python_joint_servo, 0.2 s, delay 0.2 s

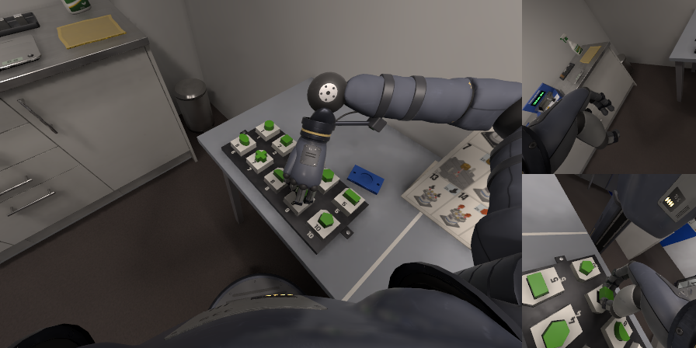R joints 86 49 -94 117 122 -83 -89, 336 -150 65, 0 0 -100, -89 46 0, 15, tips 15 33 124, 24 63 125, 6 63 125, -10 43 56, -22 42 50. L joints 76 110 -40 119 104 -83 16, 340 460 307, 0 0 -100, -100 0 0, 37, tips 15 -21 124, 24 -73 126, 6 -73 126, -10 -41 66, -21 -39 60. Torso joints 626. Base. Camera 119 -11 505, 54 -8 -84, -15 -99 0
right.servo_j([1.508, 0.863, -1.647, 2.037, 2.125, -1.443, -1.554])
right.gripper.move(0.015)
right.move_thumb(0.015, 0.033, 0.124)
right.move_index(0.024, 0.063, 0.125)
right.move_middle(0.006, 0.063, 0.125)
right.move_ring(-0.010, 0.043, 0.056)
right.move_little(-0.022, 0.042, 0.050)
left.servo_j([1.330, 1.925, -0.700, 2.085, 1.818, -1.450, 0.272])
left.gripper.move(0.037)
left.move_thumb(0.015, -0.021, 0.124)
left.move_index(0.024, -0.073, 0.126)
left.move_middle(0.006, -0.073, 0.126)
left.move_ring(-0.010, -0.041, 0.066)
left.move_little(-0.021, -0.039, 0.060)
torso.move(0.626)
base.move(0.000, 0.000, 0.000)

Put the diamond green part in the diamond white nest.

right.servo_j([1.500, 0.829, -1.654, 1.990, 2.145, -1.480, -1.565])
right.gripper.move(0.000)
right.move_thumb(0.017, 0.052, 0.117)
right.move_index(0.022, 0.053, 0.122)
right.move_middle(0.006, 0.054, 0.121)
right.move_ring(-0.010, 0.044, 0.055)
right.move_little(-0.022, 0.042, 0.051)
left.move_thumb(0.015, -0.020, 0.124)
